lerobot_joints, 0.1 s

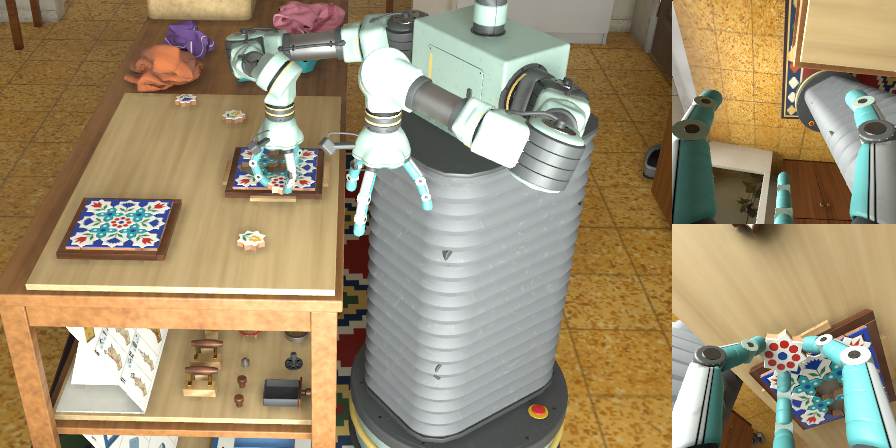R joints 76 46 -72 129 -139 127 -48, 388 -198 73, 1 0 -100, -11 -99 0, 46, tips 0 -31 147, 27 16 146, -27 16 146. L joints 108 43 -85 114 -114 125 -60, 425 191 224, 0 0 -100, 0 -100 0, 142, tips 0 82 147, 71 -41 147, -71 -41 147. Torso joints 267. Base. Camera 1222 1219 1018, -48 -69 -54, -83 56 1
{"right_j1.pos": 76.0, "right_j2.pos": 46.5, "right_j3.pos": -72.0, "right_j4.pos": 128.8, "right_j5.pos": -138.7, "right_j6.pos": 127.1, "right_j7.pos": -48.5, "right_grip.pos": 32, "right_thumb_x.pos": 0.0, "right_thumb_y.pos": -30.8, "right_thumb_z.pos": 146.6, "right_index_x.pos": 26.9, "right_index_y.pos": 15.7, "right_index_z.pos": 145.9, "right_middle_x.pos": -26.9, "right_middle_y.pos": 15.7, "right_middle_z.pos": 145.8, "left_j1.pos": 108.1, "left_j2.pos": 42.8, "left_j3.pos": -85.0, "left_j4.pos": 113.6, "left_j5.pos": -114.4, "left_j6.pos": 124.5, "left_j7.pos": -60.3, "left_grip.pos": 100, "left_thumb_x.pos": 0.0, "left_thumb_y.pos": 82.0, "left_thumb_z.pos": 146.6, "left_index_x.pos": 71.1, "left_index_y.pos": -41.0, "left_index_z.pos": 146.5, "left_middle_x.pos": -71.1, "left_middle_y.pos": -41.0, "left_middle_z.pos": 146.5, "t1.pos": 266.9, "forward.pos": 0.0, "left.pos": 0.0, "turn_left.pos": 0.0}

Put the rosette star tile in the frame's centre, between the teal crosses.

{"right_j1.pos": 71.5, "right_j2.pos": 61.8, "right_j3.pos": -67.8, "right_j4.pos": 135.5, "right_j5.pos": -135.9, "right_j6.pos": 124.6, "right_j7.pos": -51.5, "right_grip.pos": 22, "right_thumb_x.pos": 0.0, "right_thumb_y.pos": -23.2, "right_thumb_z.pos": 143.8, "right_index_x.pos": 21.8, "right_index_y.pos": 10.0, "right_index_z.pos": 144.0, "right_middle_x.pos": -21.7, "right_middle_y.pos": 10.1, "right_middle_z.pos": 143.9, "left_j1.pos": 108.0, "left_j2.pos": 42.8, "left_j3.pos": -85.1, "left_j4.pos": 113.7, "left_j5.pos": -114.5, "left_j6.pos": 124.4, "left_j7.pos": -60.3, "left_grip.pos": 100, "left_thumb_x.pos": 0.0, "left_thumb_y.pos": 82.0, "left_thumb_z.pos": 146.6, "left_index_x.pos": 71.1, "left_index_y.pos": -41.1, "left_index_z.pos": 146.5, "left_middle_x.pos": -71.1, "left_middle_y.pos": -41.1, "left_middle_z.pos": 146.5, "t1.pos": 267.8, "forward.pos": 0.1, "left.pos": 0.1, "turn_left.pos": 0.0}
